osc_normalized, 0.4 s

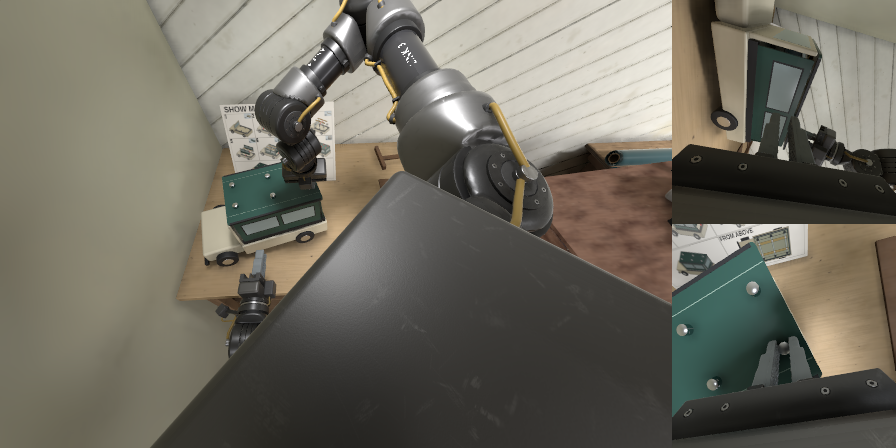R 451 -378 221, 24 -26 -93, -74 -67 0, 15. L 414 -136 171, 67 -74 -7, 6 -3 100, 13. Base. Head -52 57. Camera 94 -56 743, 33 -42 -84, -79 -62 0

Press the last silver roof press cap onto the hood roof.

[0.000, 0.000, 0.000, 0.000, 0.000, 0.000, 1.00, 0.000, 0.000, 0.000, 0.000, 0.000, 0.000, 0.77, 0.000, 0.000, 0.000, 0.000, 0.000]
